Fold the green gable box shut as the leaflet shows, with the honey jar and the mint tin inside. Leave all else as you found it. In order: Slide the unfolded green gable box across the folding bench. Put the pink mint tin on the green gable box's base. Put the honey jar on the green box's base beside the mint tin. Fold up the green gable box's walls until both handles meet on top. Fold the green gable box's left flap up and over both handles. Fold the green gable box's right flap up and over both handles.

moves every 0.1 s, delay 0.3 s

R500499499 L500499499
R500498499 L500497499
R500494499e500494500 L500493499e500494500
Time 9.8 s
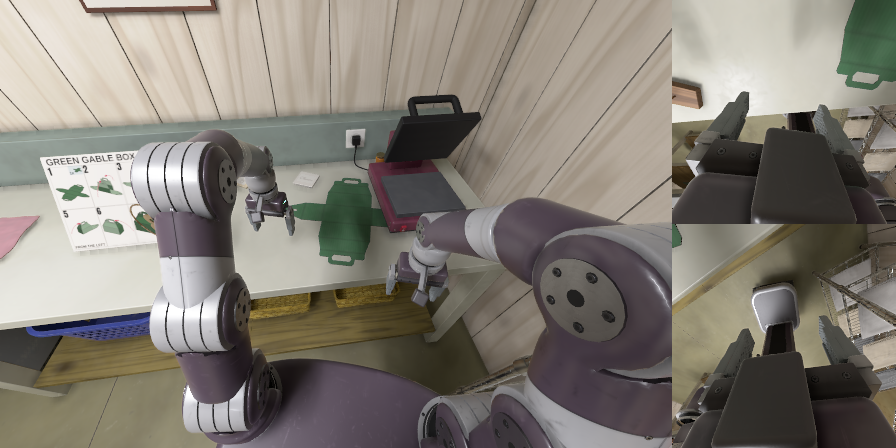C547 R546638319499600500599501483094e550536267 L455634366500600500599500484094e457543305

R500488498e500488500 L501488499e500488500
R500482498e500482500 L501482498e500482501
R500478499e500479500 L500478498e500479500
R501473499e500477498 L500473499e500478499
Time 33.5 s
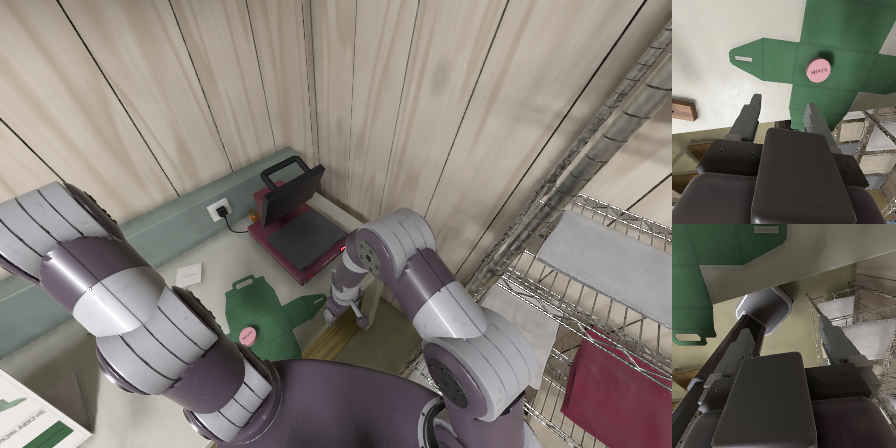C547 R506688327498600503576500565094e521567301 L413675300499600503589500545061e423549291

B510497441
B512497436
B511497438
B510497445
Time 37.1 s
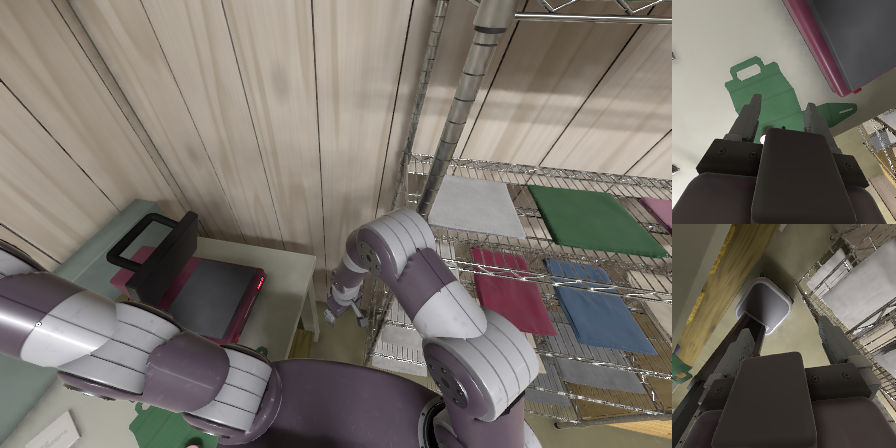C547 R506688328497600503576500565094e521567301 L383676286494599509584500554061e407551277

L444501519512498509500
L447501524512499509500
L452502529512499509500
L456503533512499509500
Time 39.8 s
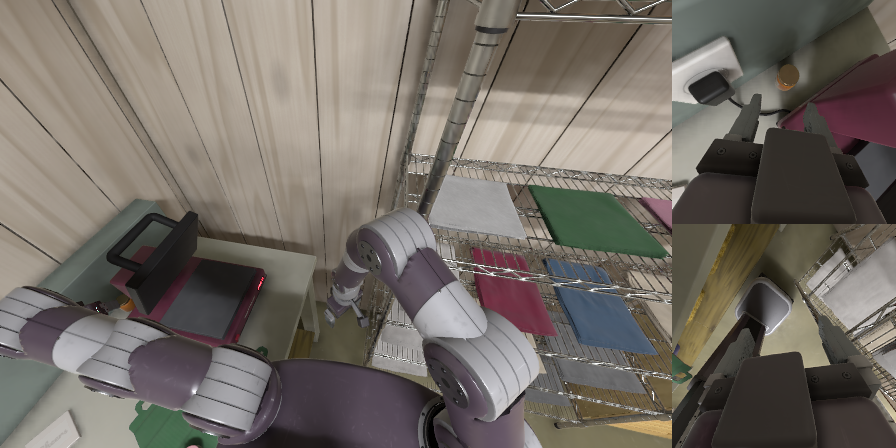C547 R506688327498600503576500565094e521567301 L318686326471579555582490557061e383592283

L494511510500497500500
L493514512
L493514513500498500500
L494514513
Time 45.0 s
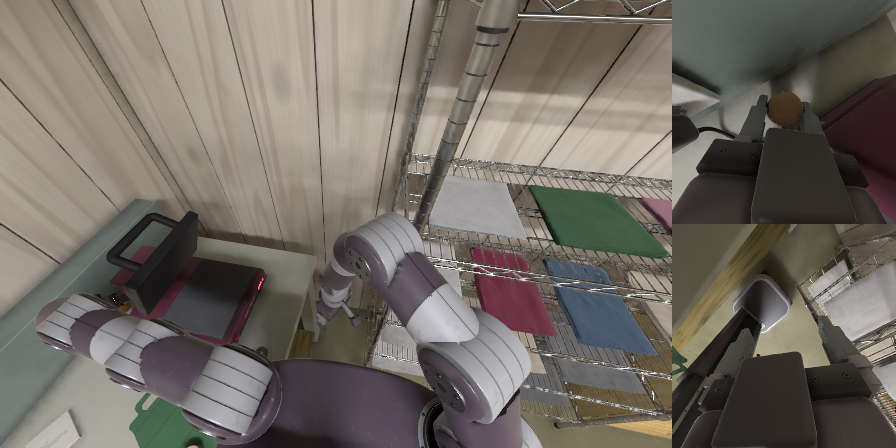C547 R498687326497600502564500576094e517568299 L312699338469578554578489562046e383611290

R485499495500491501500 L516478473500501500500
R485498495500491501500 L520482469499502501500
R485498495500491500500 L523487466499502502500
R485498496500491500500 L526491464498503502500
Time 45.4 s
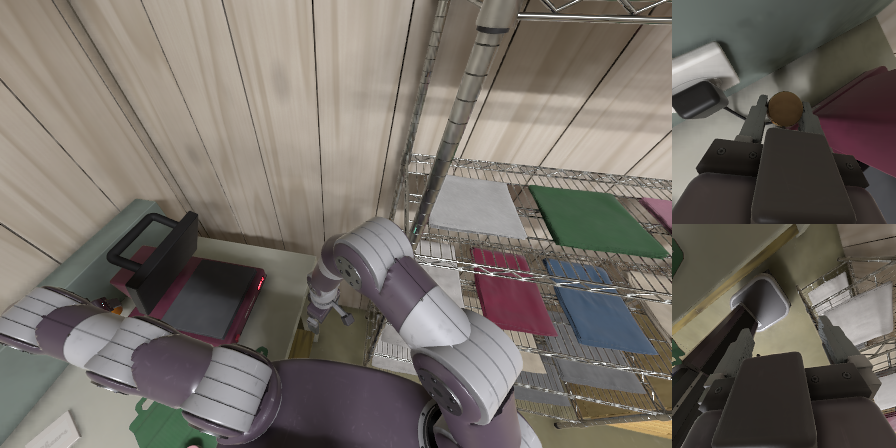C547 R491687324497600502553500585094e513569297 L316690329469578554578489562046e383596285

R484498496500491500500 L529494461498503502500
R484498496500491501500 L531496458498503502500
R485499495500491501500 L532499455499503502500
R485498495500491500500 L534502451499503502500
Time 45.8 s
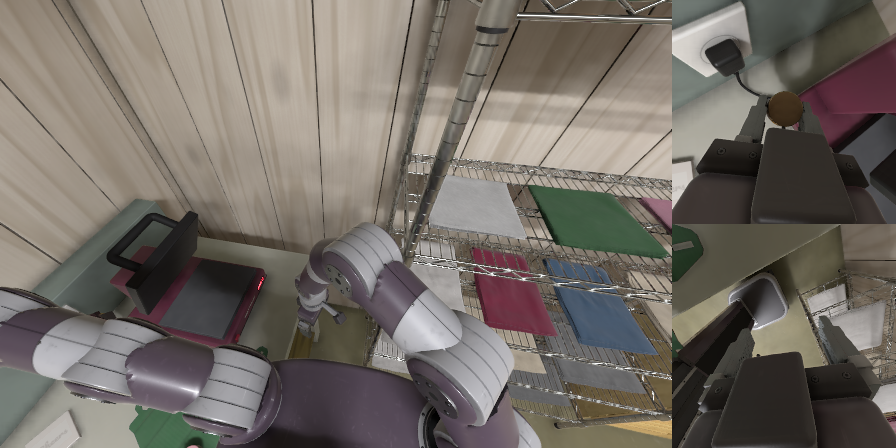C547 R484686322497600501541500591094e509570295 L325684316468578553580492560046e385583277

R485498496500491500500 L535503448499502502500
R485498496500491501500 L536504448499502501500
R485499496500491500500 L536505449499502501500
R486499497500492500500 L533504453499502501500
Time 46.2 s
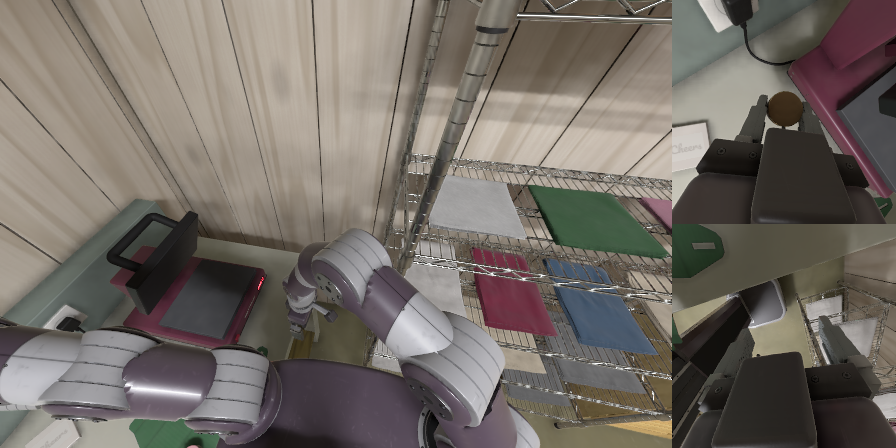C547 R476686321497600501528500596094e506571293 L339684297467579553582496556045e388576265

R488498497500493501500 L528503460499502501500
R492499498500495501500 L520503472
R496499499 L513502483
R499500500500499500500 L506500493
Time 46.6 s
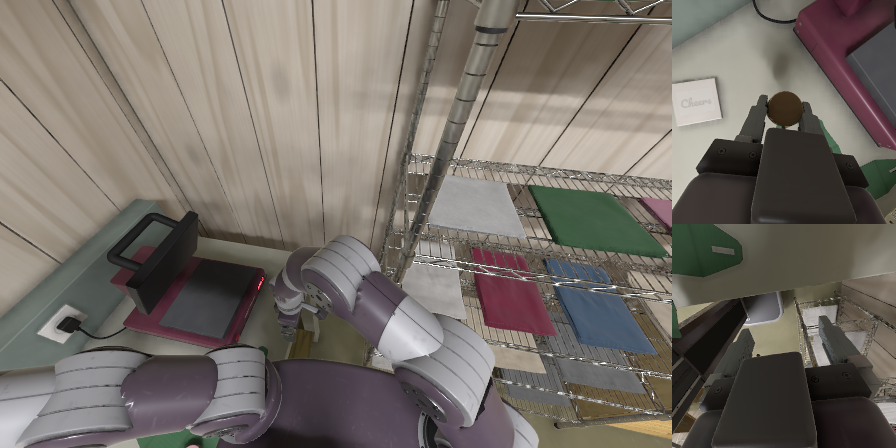C547 R469685320497600500515500599094e502573292 L353686275467578553584499554045e392574249

hold
hold
L501498500500500501500
R502499500
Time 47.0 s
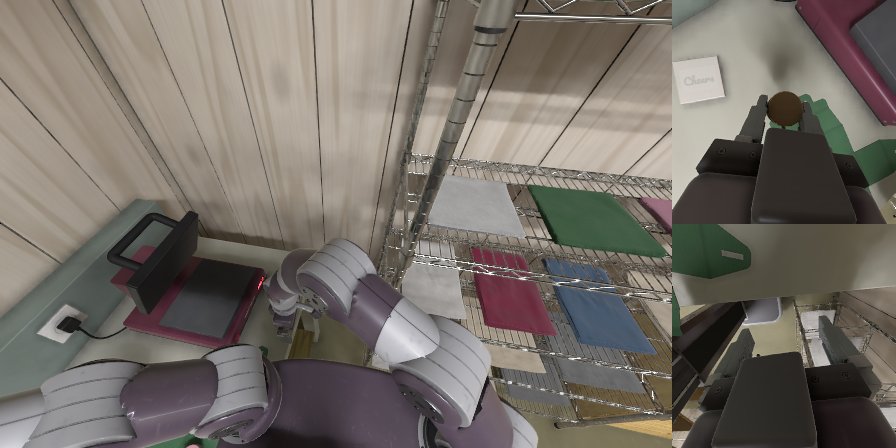C547 R466685319497600500510500599094e501573292 L359687267467579553585499553045e394574242

hold
hold
hold
R501500501 L501499502
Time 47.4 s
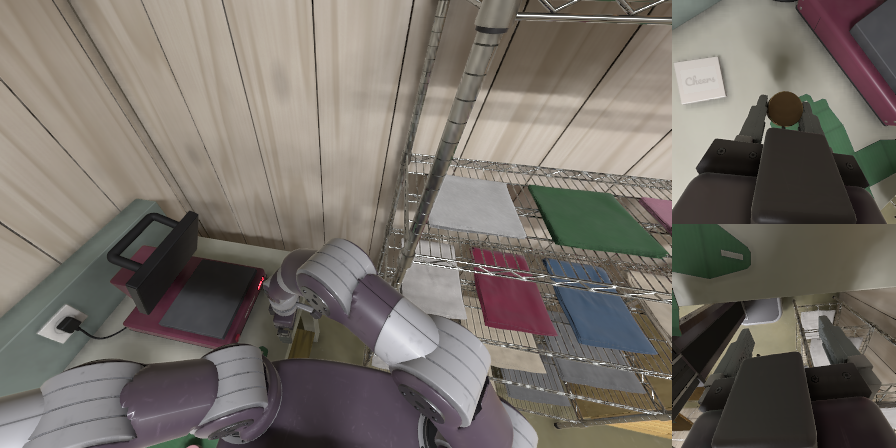C547 R467685319497600500510500599094e501573291 L359687267467579552585500553045e394574242

R501500502 L501500502
Le494499501
hold
Le495498500
Le495498500
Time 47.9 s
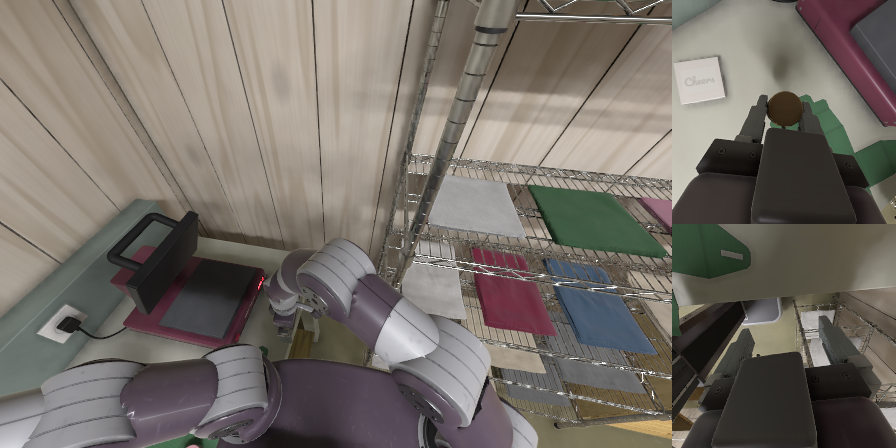C547 R467685319497600500510500599094e501573292 L359687267467579552584500554045e394574242

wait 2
R502500501 L501498502
R502500502500501500500 L501498505500501500500 B499499503
R503499504 L501498508 B498498506
R504499505500502500500 L501498511500502500500 B498498509
R506499506500503500500 L502498515500503500500 B497497511
R506500508500503500500 L502499519500503500500 B496496514
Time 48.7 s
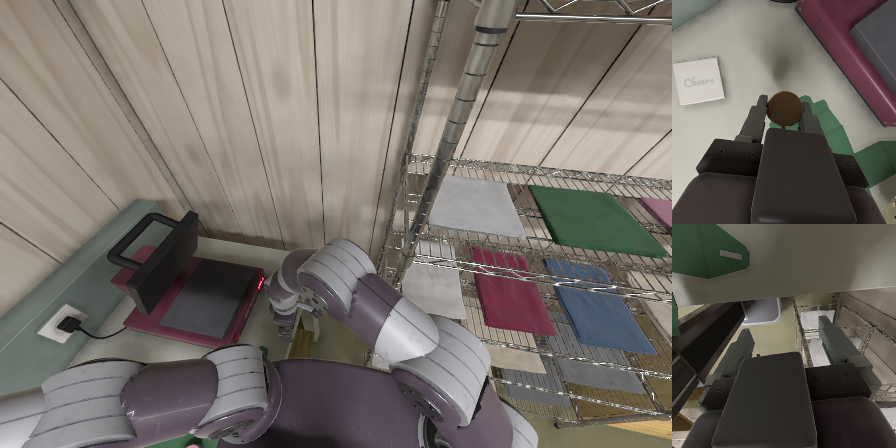C547 R467686320497600500511500599094e501573292 L359687268467579552585500553045e394574243

R506500509500503500500 L502499522500503501500 B495495516
R507499510500504500500 L502498524500504501500 B495495518
R509499511500504500500 L502498527501504500500 B494495520
R509499512500504500500 L503499529501504500500 B494494521
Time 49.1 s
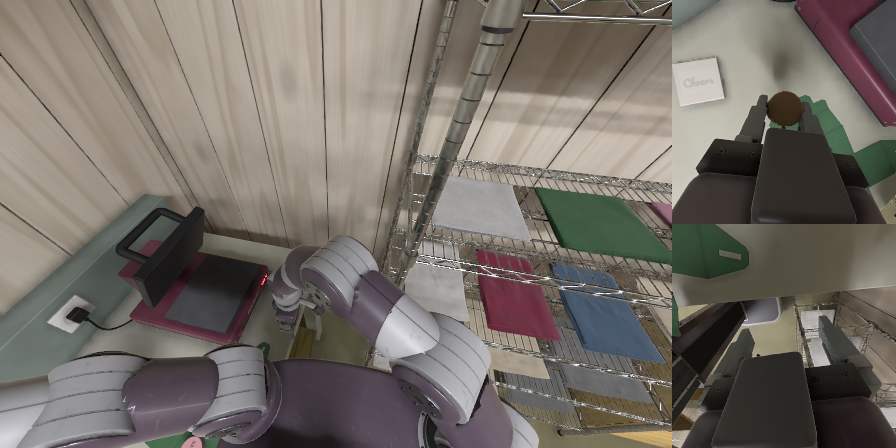C547 R468685322497600500514500599094e502574293 L359687275470579553587500550045e393574247

R509499512501504500500 L503499529500504500500 B494494522
R509499512501504500500 L504498530500505500500 B493493523
R510500513500505500500 L504497531500505500500 B493493523
R510500512500505500500 L505498530501505500500 B494493523
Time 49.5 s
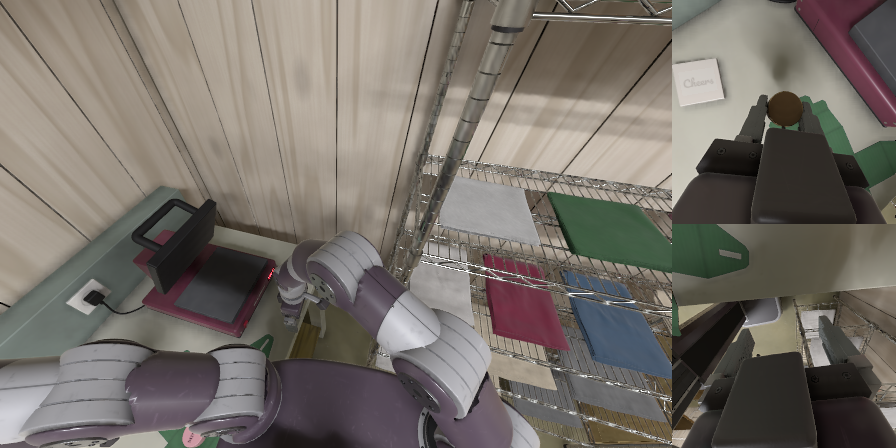C547 R471685327497600500520500598094e504574296 L359687286472579555589500545045e391574256

R511499511500504501500 L506498529501504501500 B494494522
R510499511500504500500 L506499529500504501500 B494494522
R509499510500504500500 L506498526500504500500 B494495520
R509500509500504500500 L505498523501504500500 B495495518
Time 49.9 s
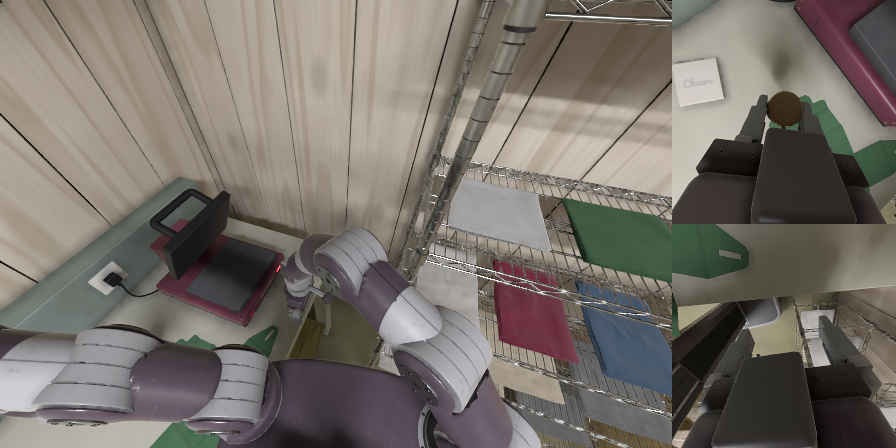C547 R475685333497600501527500596094e506575299 L360687299477579557592500538045e390574266

R508500507500503500500 L505498520501503500500 B495495516
R507499506501503500500 L505498518500503500500 B496496515
R507499505501503500500 L505498515500503500500 B496497512
R505499504 L504499511 B497498509
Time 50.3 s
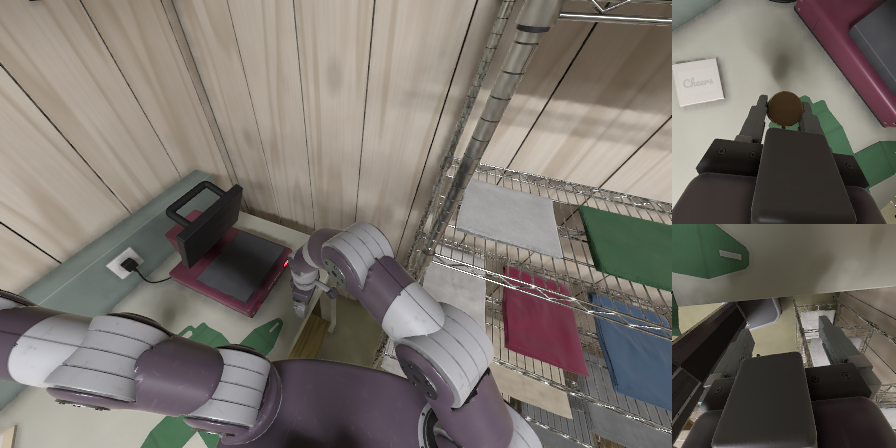C547 R479685337497600501532500595094e509575302 L362687311480579558594500533045e391574274

R503500503500501500500 L503499507 B498498506
L502498503 B499499503
L502498501500501500500
R502499499 L502498500 B500500501
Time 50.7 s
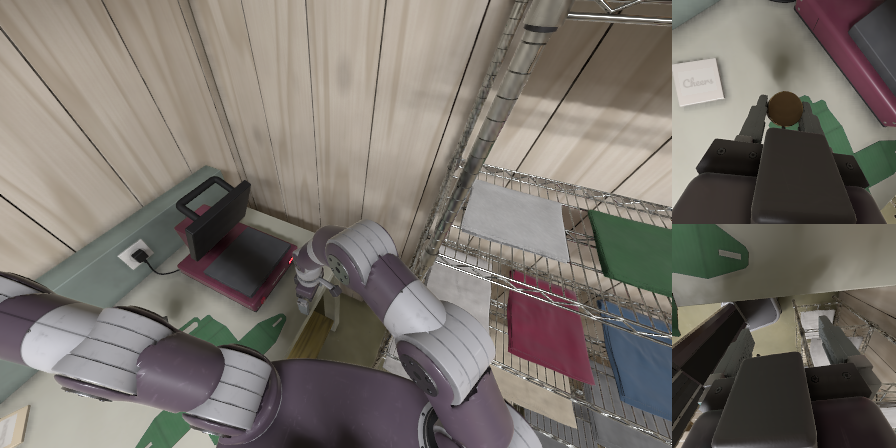C547 R481685340497600501536500593094e510575303 L363687318482579559596500529045e392574279

R503499500 L502499501 B500500503
R504499500500501500500 L503499504 B500500505
R505499501 L504498505500501501500 B499500506
R506499501500502500500 L505498507500502501500 B499500507
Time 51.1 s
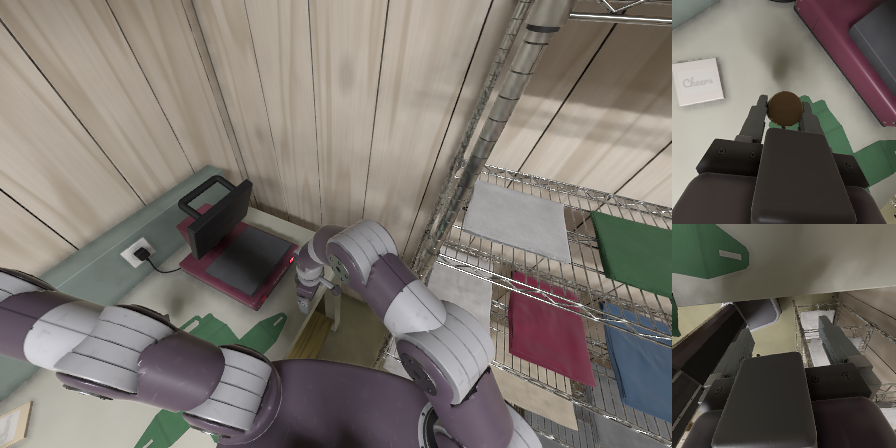C547 R481686340497600501536500593094e510576303 L364687319483579559596500529045e392574280

R507499501 L507498508501502500500 B498500508
R508499502500502500500 L508498510501502500500 B498500509
R509499502500502500500 L508498511500502500500 B498500511
R510499502500502500500 L509498512500503500500 B498501512
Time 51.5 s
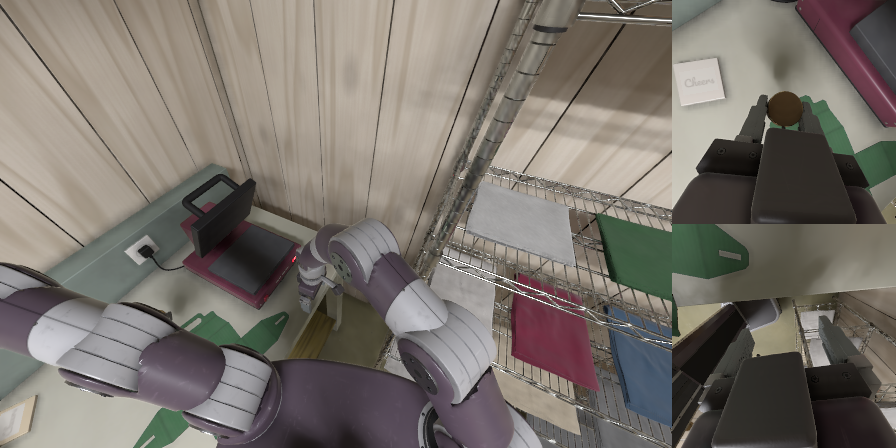C547 R483685341497600501538500592094e511575303 L365687321483579559596501527045e393574282

R511499503500503500500 L510498514500503500500 B498501513
R512499503500503500500 L510499516501503500500 B498500515
R513499503500503500500 L511499516501503500500 B497500516
R514499503500504500500 L513498517500503500500 B497500517
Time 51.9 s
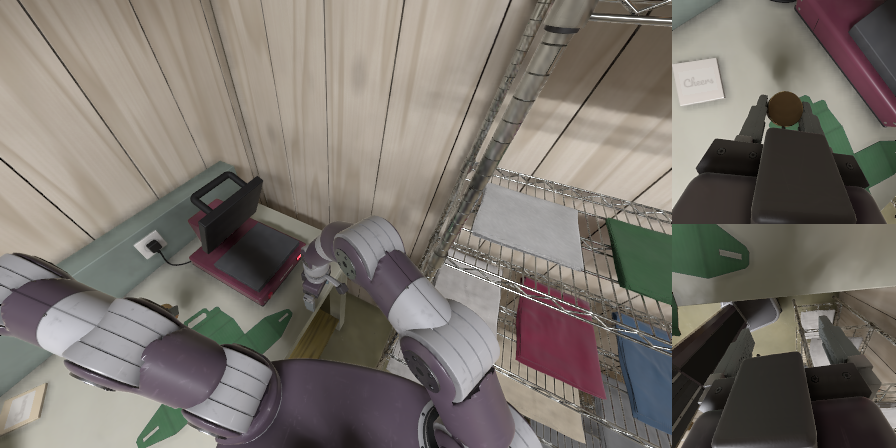C547 R486685342497600501541500591094e513575305 L368687326485579560597500524045e394574286

R514499503501504500500 L514497517500504500500 B497500518
R515499503501504500500 L514498518501504500500 B497500519
R516499503500504500500 L515498519501504500500 B497500519
R516499503500504500500 L516498520500504500500 B497500520
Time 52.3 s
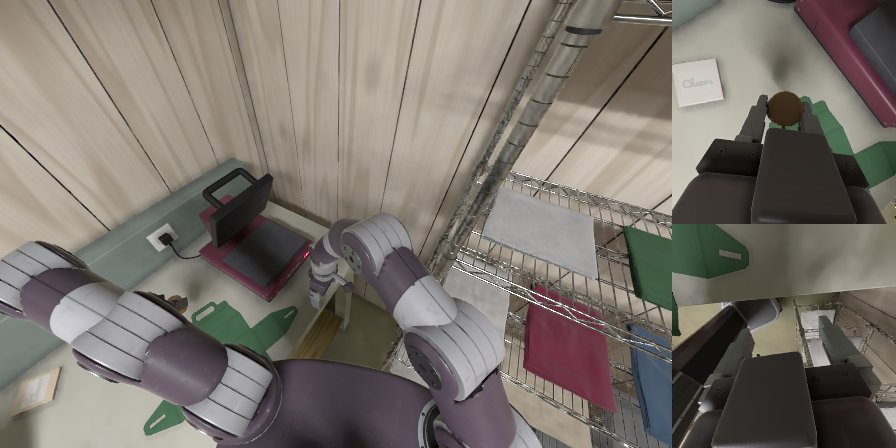C547 R492685344497600501545500589094e516574306 L372687334488579560598500520045e396574291

R517499503500504500500 L518498521500504500500 B496501521
R518499503500504500500 L519498521501505500500e508501517 B496501522
R518499502500504500500 L518498521501505500500 B496500523
R519499502500505500500 L519498522500505500500 B496500524
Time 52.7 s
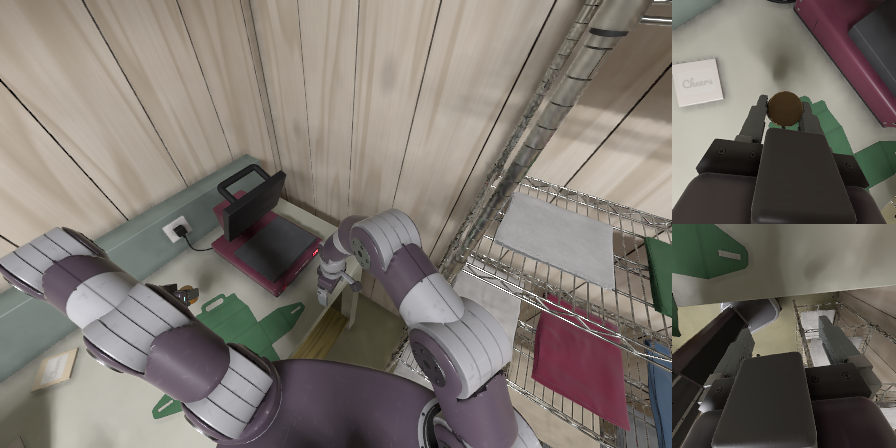C547 R498685346497600502551500586094e520573307 L378687343492579561599500514045e399574298

R519500502500505500500 L521498522500505500500 B496500523
R520499503500505500500 L522497522501505500500 B496500524
R520499502500505500500 L522498522501505500500 B496500525
R520499501500505499500 L522498521500505500500 B496501525
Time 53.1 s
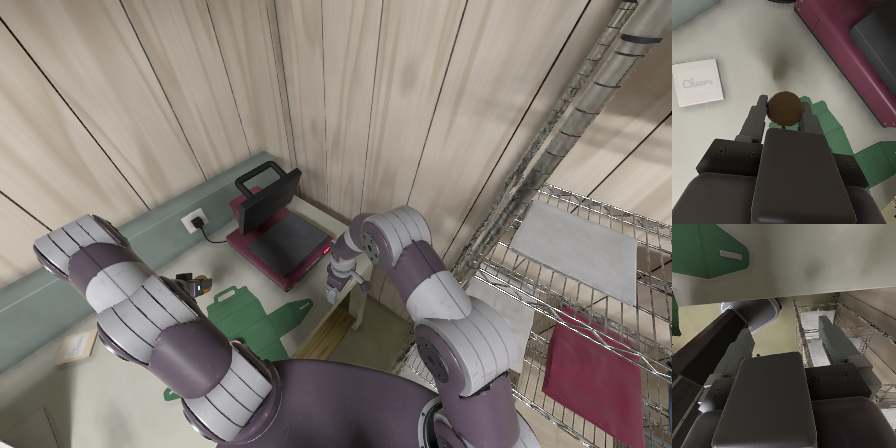C547 R506686347497600502556500583094e524573309 L386688353496579561600500507045e404575306

R520499501500505499500 L523498521500505500500 B496501525
R520499501500505500500 L524498521501505500500 B495500525
R520499500501505500500 L524498520501505500500 B495500525
R521499499501505500500 L525497519500505500500 B496500525
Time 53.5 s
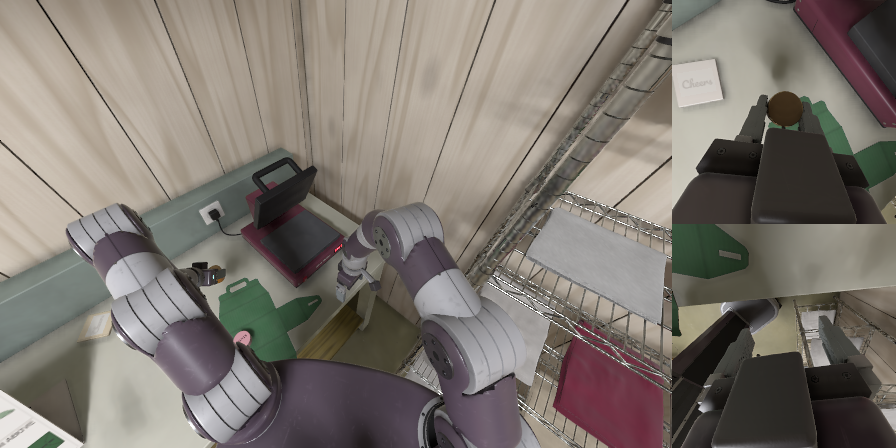C547 R513686348497600502562500578094e528572310 L395688363500579561600500499045e409576312

R521499499500505500500 L525497519500505500500 B496500524
R520499500500505500500 L525498519501505500500 B496500524
R520499499500504500500 L525499518501505500500 B496501524
R519499498500504500500 L524499517500505500500 B496501524
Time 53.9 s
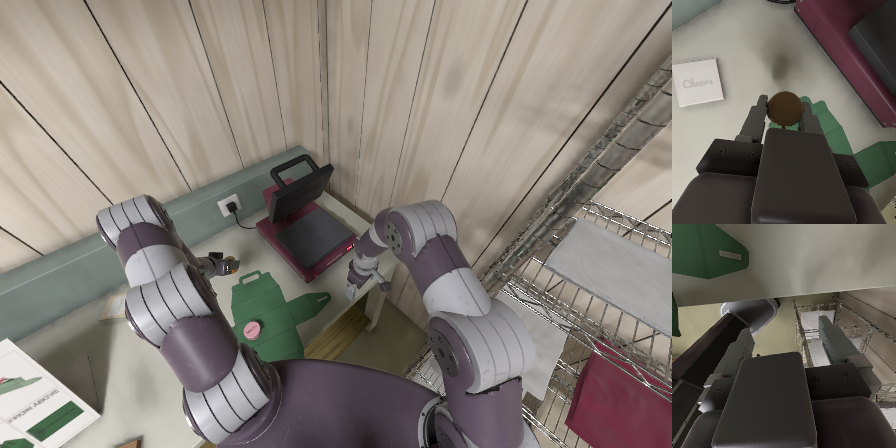C547 R522686349497600503568500573094e534571311 L405688372505579561600500492045e416576319

R518500498500505499500 L524498516500505500500 B496500523
R518499498500505499500 L524497515501505500500 B496500523
R519499498500504500500 L524497514501504500500 B496500522
R518499497500504500500 L524498514500504500500 B496500521
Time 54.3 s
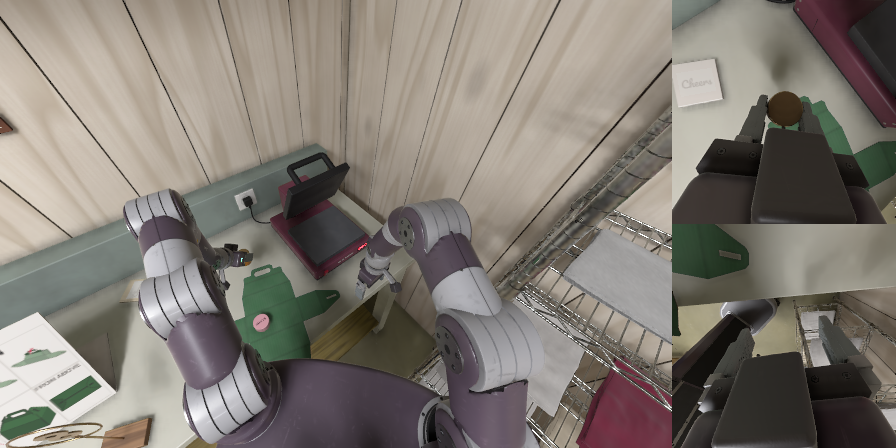C548 R530686349497600503573500568094e539570311 L415688381509579561599500484045e422577324

R517499497500504500500 L523498513500504500500 B496500521
R516499497500504500500 L522498512500504500500e513503508 B497501520
R515499497500504500500 L520498511501504500500 B497501519
R514499497500504500500 L520498510501504500500 B497500518
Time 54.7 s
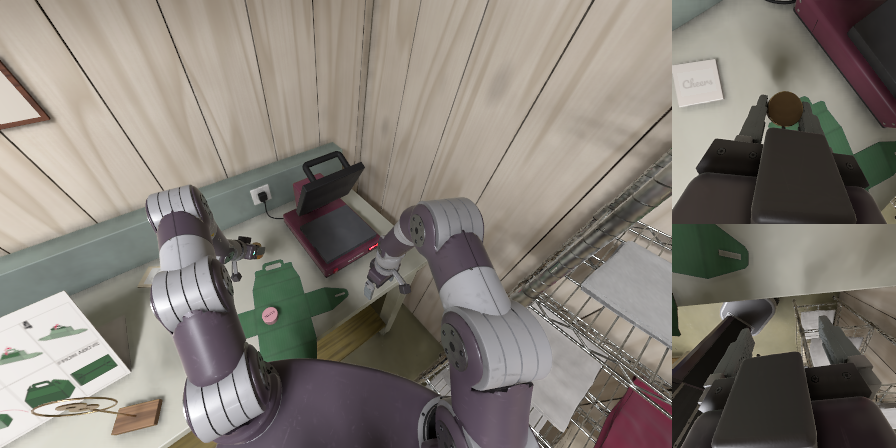C548 R538686348498600503578500563094e543570311 L425688388513579560598500478045e429578328

R514500496500503500500 L520498509500504500500 B497500517
R514499496500503500500 L519497508500503500500 B497500516
R513499496500503500500 L517498507500503500500 B497500514
R511499497500503500500 L516498506 B498500513
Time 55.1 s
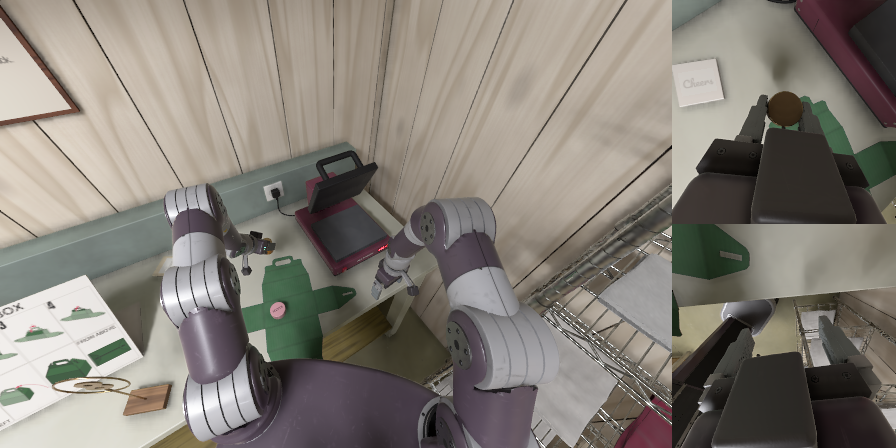C548 R544686348498600503581500558094e547569311 L434688393517579559596500472045e434579331

R510499497 L514498506501502500500 B498500512
R508499497500502499500 L513498505501503500500 B498500511
R508500497500502499500 L512498504 B498500510
R507499497501502500500 L510498503500501500500 B499500509
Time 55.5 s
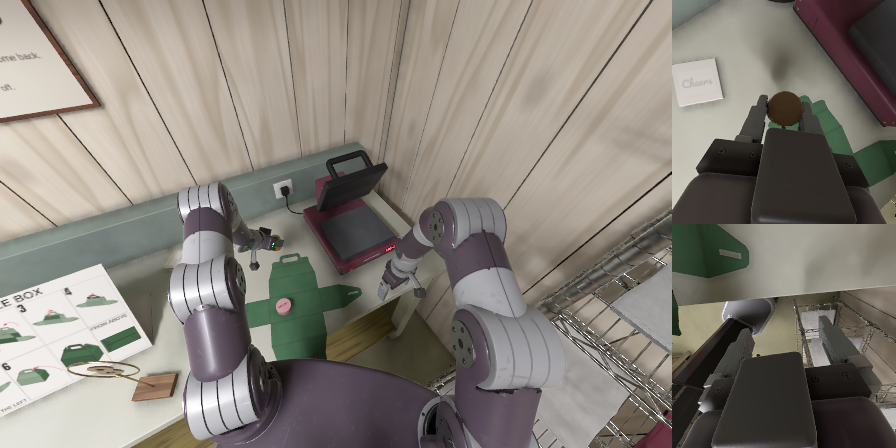C547 R549686347498600503584501555094e550569311 L441688397519579558595500468045e438580333

R506499498 L509498502500501500500 B499500507
R505499498500501500500 L507498501500501500500 B499500506
R504500498 L505498501500501500500 B499500504
R503499498500501500500 L504498500 B500500503
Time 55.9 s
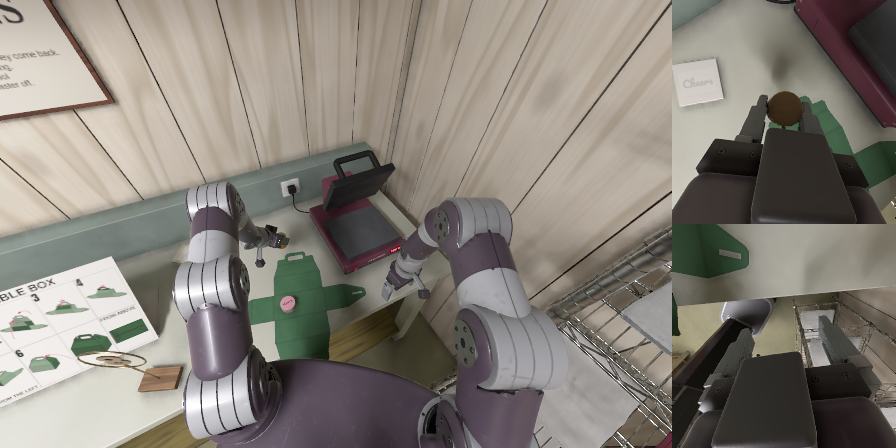C548 R552686346498600503585500552094e552568310 L445688400521579558594500466045e441581334

hold
hold
R502500498 L502498499 B500501501
R503499497 L504498499500501500500 B500501503
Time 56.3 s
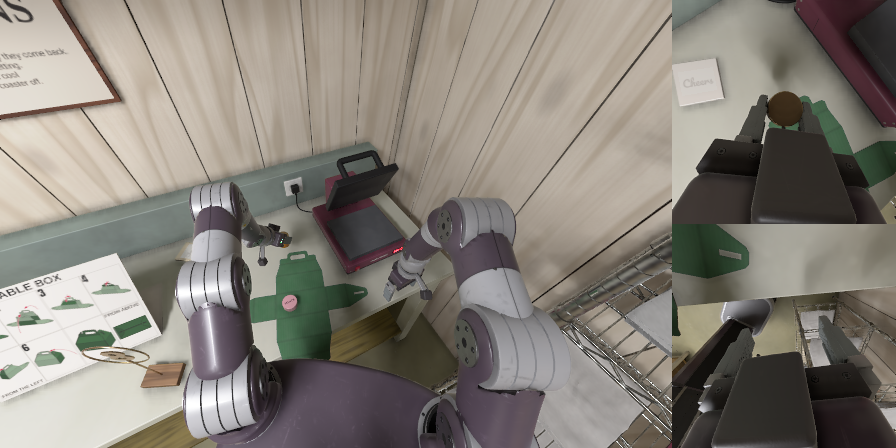C548 R554686346498600503586500551094e553568310 L448688401522579557593500464045e442581335

R504499496500501500500 L507498499 B500501505
R506499496 L509499500501502500500 B500501506
R508499495500502500500 L511498501 B500502507
R509499494500502500500 L512498501500502500500 B501502509
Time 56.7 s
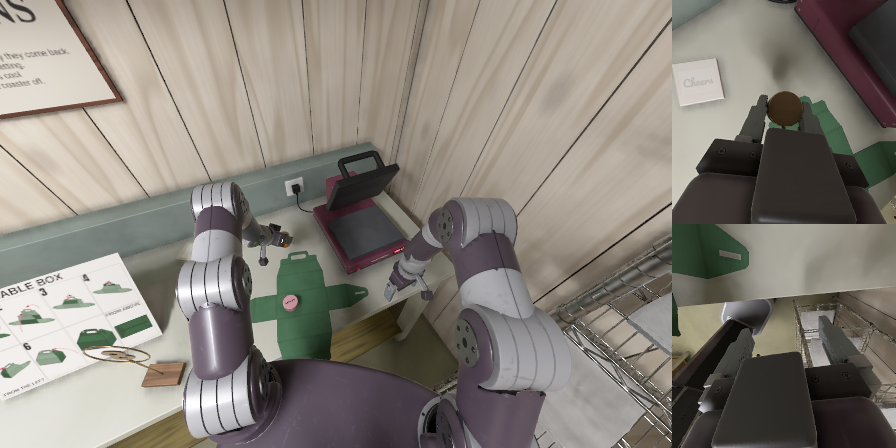C548 R554686345498600503586500551094e553568310 L448688401522579557593500464045e442581335

R510499494500502500500 L514498501500502500500 B501502510
R511500494500502500500 L516499501500502499500 B501502512
R512500493500503500500 L517499501500503500500 B500503513
R513499491500503500500 L519498501500503500500 B501503514
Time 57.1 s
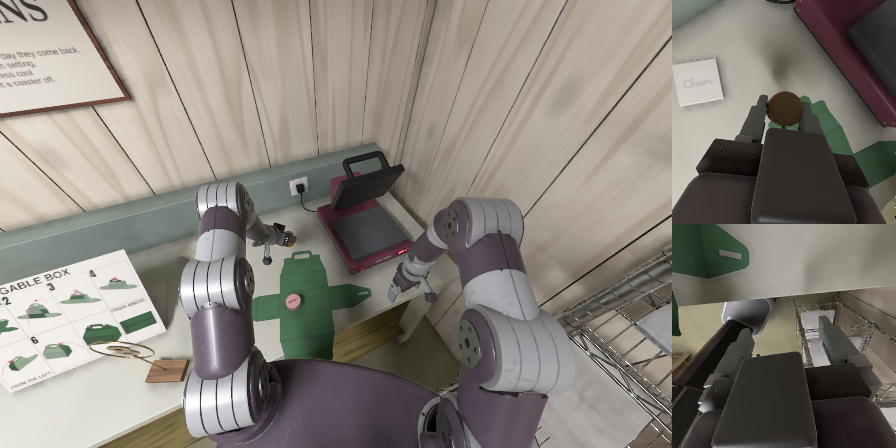C548 R557686344498600503587500549094e555568309 L453688402523579557592500462045e445581335

R513499490500503500500 L521498501500503500500 B501503515
R515499490500503500500 L523498502501504500500 B501503517
R516499490500504500500 L524498502501504500500 B501504518
R517499489500504500500 L525498501500504500500 B501504519
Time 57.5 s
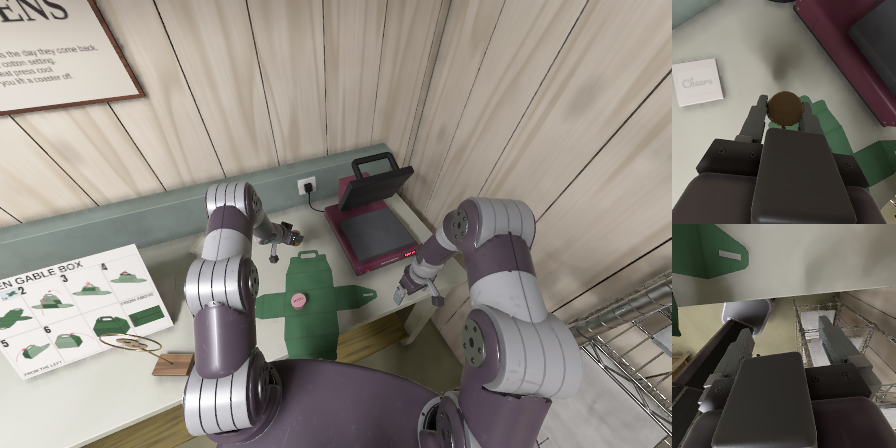C548 R562686341498600503589500545094e558567308 L460688403526579556591500458045e449582336

R517499488500504500500 L526498501500504499500 B501504519
R517499487500504499500 L527499500500504499500 B501504520
R518499486500504499500 L529499499500504500500 B501504521
R518500486500504500500 L530498500500504500500 B501505522
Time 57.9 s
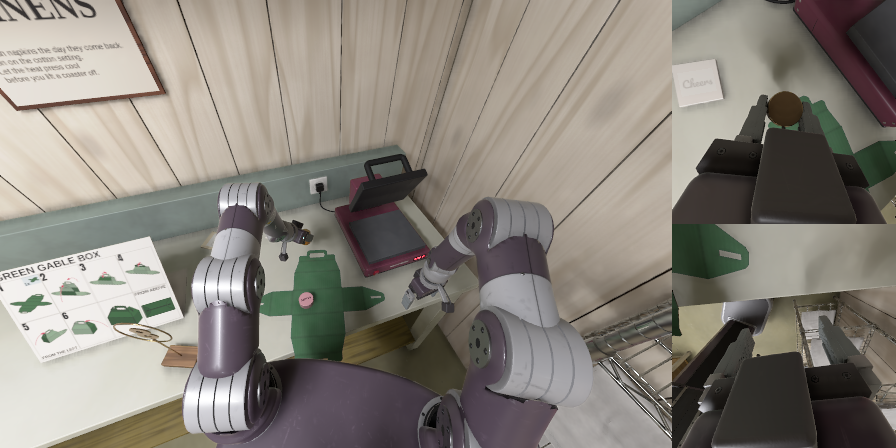C548 R569686337498600503591501540094e563566306 L470688405529579554588500453045e455582337

R519500485500505500500 L531498500501505500500 B501505523
R519499484500505500500 L531498499501505500500 B501505523
R518499484500505500500 L531498498500505500500 B501505524
R519499483500505499500 L532498497500505500500 B502505524
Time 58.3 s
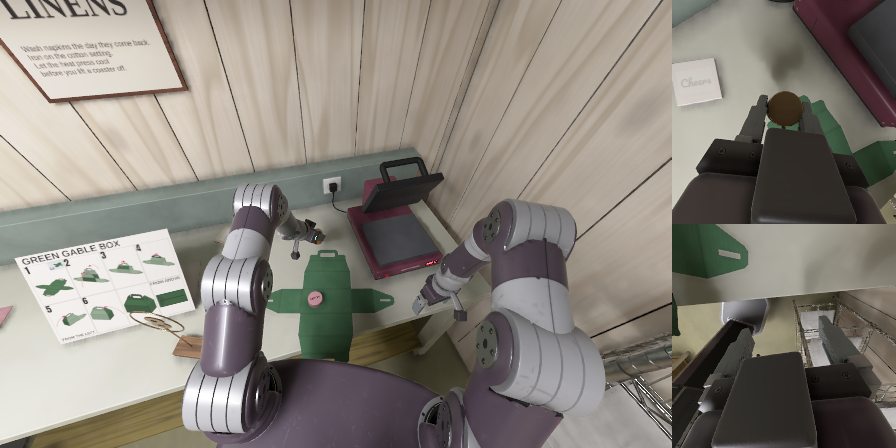C548 R576686332499600503594500535094e568565304 L482688405532579552585500448045e461583338

R519499482500505499500 L532499497500505499500 B502505525
R518499482500505500500 L533499496500505499500 B501505525
R518499482500505500500 L533498496500505500500 B501505525
R517499481500505500500 L532497495501505500500 B501505524
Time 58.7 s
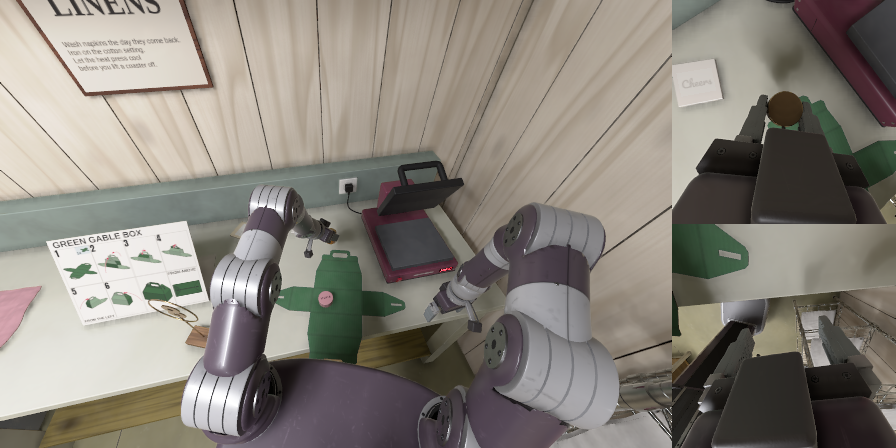C548 R584686325499600504596500527094e574564300 L496688405536579550581500442045e469585337

R517499480499505500500 L532498494501505499500 B501505525
R517499480499505499500 L532499493500505499500 B501505525
R516499481500504499500 L531499493500505500500 B502505524
R516500481500504500500 L531498494500505500500 B502505524
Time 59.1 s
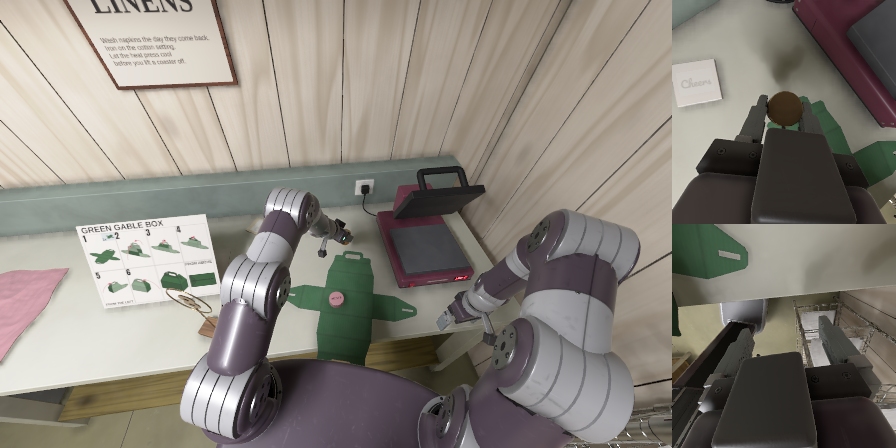C548 R592686318499600504598500520094e580564296 L510688404539579547577500436045e477586337

R515500481500505500500 L530498493500505500500 B501505524
R514499481500505500500 L529498492500505500500 B501505523
R513499480500505499500 L528498490500505499500 B501505522
R512499481500504499500 L527498491500505499500 B501505522
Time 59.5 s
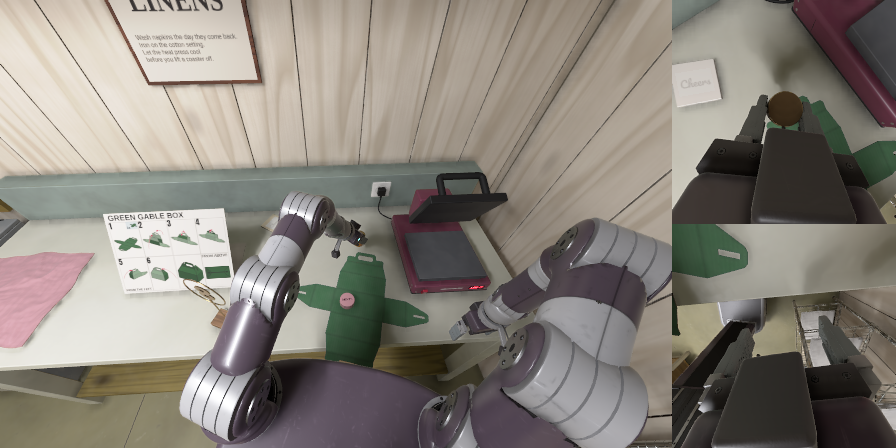C547 R600686310499600504599500513094e585563291 L524688402543579544572500430045e484588336

R511499482499504500500 L525498492501504500500 B501504521
R511499482499504500500 L524498491501504500500 B501504520
R511500482500504500500 L524499491500504499500 B501504520
R509499483500504500500 L522499491500504499500 B501504519
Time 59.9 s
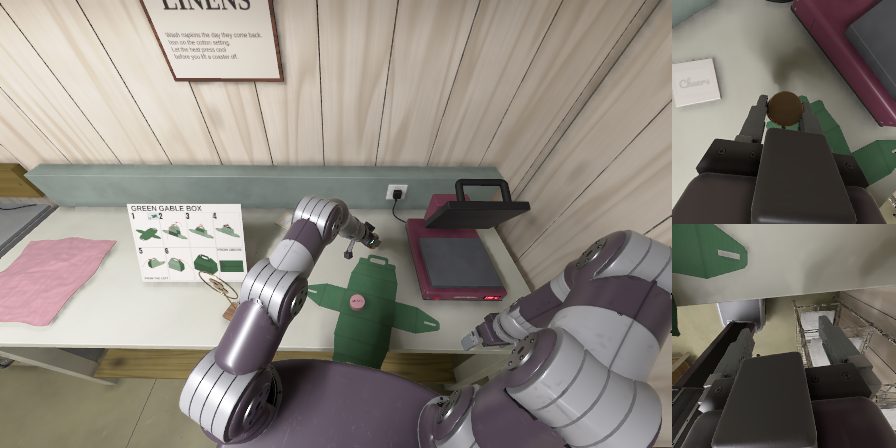C547 R606686302500600504600500506094e589563285 L537688399546579541566500425045e490590334

R508499484500504499500 L520498491500503500500 B501503518
R507499485500503499500 L518498492500503500500 B501503516
R507499486500503500500 L518498492500503500500 B501503515
R506499487499503500500 L516499493500503500500 B501503514
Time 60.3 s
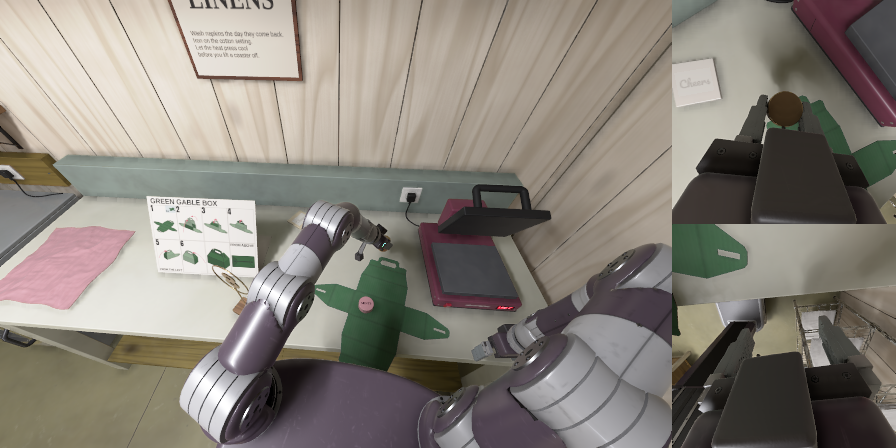C547 R611686295499600504600501500094e593563280 L548688396549579538562500421045e495592332

R505499488 L515498493500503499500 B501503513
R504499489500502500500 L512498493500502499500 B501503511
R504499490500503500500 L510497494501502500500 B501502510
R503499491 L509498494501502500500 B500502509
